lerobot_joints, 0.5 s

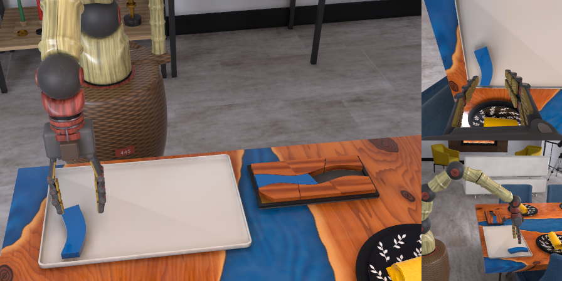R joints 17 14 27 82 1 47 -7, 652 -190 879, 15 -4 -99, 18 98 -1, 68. Torso joints 60. Base. Camera 1505 -245 1678, -73 30 -62, 37 93 1
{"j1.pos": 17.3, "j2.pos": 14.4, "j3.pos": 26.9, "j4.pos": 82.1, "j5.pos": 0.7, "j6.pos": 47.3, "j7.pos": -7.2, "grip.pos": 52, "t1.pos": 60.4, "forward.pos": 0.0, "left.pos": 0.0, "turn_left.pos": 0.0}

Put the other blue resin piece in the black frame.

{"j1.pos": 19.0, "j2.pos": 22.5, "j3.pos": 24.3, "j4.pos": 75.3, "j5.pos": 0.3, "j6.pos": 57.7, "j7.pos": -15.6, "grip.pos": 52, "t1.pos": 60.4, "forward.pos": 0.0, "left.pos": -0.1, "turn_left.pos": 0.0}
